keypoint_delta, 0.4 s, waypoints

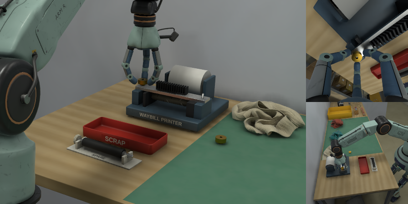R -12 420 1363, 0 100 -2, -14 -2 -99, 35, tips 0 -26 147, 22 12 147, -22 13 147. Base. Camera 519, 1 34 94, 100 -4 0

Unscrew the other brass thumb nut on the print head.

R500500500497500490501501511t500505500i495497500m504497500 B500500500
